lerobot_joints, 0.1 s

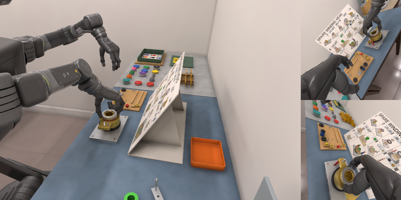R joints 118 31 -106 115 70 -56 61, 478 -17 78, -1 0 -100, 84 55 -1, 54, tips 14 10 124, 24 78 125, 6 79 125, -10 40 62, -21 40 56. L joints 92 76 -60 121 94 -75 11, 434 274 162, 0 0 -100, -81 58 0, 61, tips 15 -9 124, 24 -85 126, 6 -85 125, -10 -40 66, -21 -40 59. Torso joints 192. Base. Camera 619 -703 533, 2 87 -50, 100 -1 3
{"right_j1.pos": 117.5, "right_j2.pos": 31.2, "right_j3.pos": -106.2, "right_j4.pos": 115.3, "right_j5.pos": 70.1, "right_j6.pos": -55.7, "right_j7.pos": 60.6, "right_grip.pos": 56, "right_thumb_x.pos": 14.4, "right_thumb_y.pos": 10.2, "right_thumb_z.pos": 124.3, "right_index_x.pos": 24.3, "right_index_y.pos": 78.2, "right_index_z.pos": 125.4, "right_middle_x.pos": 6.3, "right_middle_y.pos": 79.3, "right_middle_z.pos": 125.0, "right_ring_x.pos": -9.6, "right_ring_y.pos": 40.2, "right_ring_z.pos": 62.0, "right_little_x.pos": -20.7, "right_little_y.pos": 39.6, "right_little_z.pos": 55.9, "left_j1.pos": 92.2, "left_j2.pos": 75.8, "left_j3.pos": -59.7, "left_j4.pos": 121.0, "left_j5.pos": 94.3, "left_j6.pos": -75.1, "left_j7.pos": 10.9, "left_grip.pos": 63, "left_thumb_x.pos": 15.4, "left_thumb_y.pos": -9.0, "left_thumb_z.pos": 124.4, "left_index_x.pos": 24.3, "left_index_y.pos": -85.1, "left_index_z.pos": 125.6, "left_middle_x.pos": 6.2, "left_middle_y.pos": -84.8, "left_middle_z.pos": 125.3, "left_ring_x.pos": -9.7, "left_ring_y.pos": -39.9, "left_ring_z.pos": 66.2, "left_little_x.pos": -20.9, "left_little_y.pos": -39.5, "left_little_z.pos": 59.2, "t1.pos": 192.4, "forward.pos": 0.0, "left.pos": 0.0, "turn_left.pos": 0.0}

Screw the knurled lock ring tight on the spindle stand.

{"right_j1.pos": 118.3, "right_j2.pos": 24.2, "right_j3.pos": -105.6, "right_j4.pos": 115.8, "right_j5.pos": 65.5, "right_j6.pos": -72.9, "right_j7.pos": 90.5, "right_grip.pos": 40, "right_thumb_x.pos": 15.8, "right_thumb_y.pos": 20.2, "right_thumb_z.pos": 123.6, "right_index_x.pos": 23.4, "right_index_y.pos": 72.1, "right_index_z.pos": 124.7, "right_middle_x.pos": 6.3, "right_middle_y.pos": 73.2, "right_middle_z.pos": 123.6, "right_ring_x.pos": -9.6, "right_ring_y.pos": 40.2, "right_ring_z.pos": 59.8, "right_little_x.pos": -20.7, "right_little_y.pos": 39.6, "right_little_z.pos": 53.9, "left_j1.pos": 92.2, "left_j2.pos": 75.9, "left_j3.pos": -59.7, "left_j4.pos": 121.0, "left_j5.pos": 94.4, "left_j6.pos": -75.1, "left_j7.pos": 10.9, "left_grip.pos": 63, "left_thumb_x.pos": 15.4, "left_thumb_y.pos": -9.3, "left_thumb_z.pos": 124.4, "left_index_x.pos": 24.3, "left_index_y.pos": -85.4, "left_index_z.pos": 125.5, "left_middle_x.pos": 6.3, "left_middle_y.pos": -84.8, "left_middle_z.pos": 125.3, "left_ring_x.pos": -9.7, "left_ring_y.pos": -40.1, "left_ring_z.pos": 65.6, "left_little_x.pos": -21.6, "left_little_y.pos": -39.5, "left_little_z.pos": 58.6, "t1.pos": 192.4, "forward.pos": 0.0, "left.pos": -0.1, "turn_left.pos": 0.0}
